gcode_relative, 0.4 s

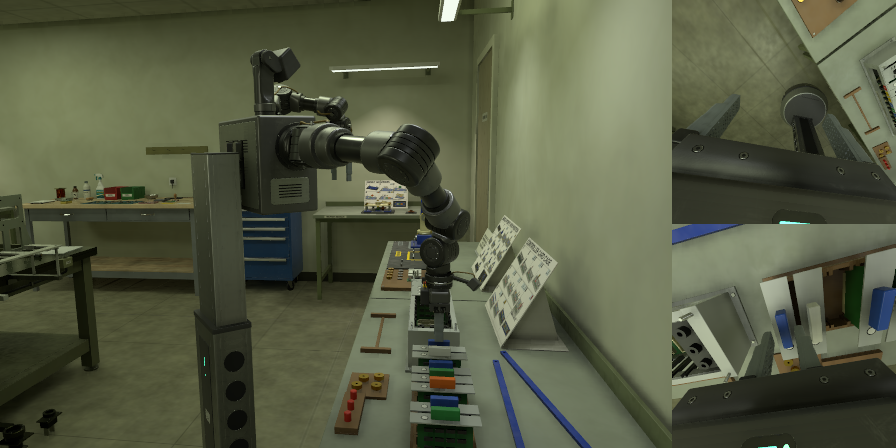R 260 -553 147, 0 0 -100, -62 -78 0, 28. L 519 361 478, 0 0 -100, 0 -100 0, 110. Base. Camera -549 -1491 605, 48 86 -15, 87 -49 -2

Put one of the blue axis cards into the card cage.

T1 G91 G1 X0.0 Y0.2 Z-16.4
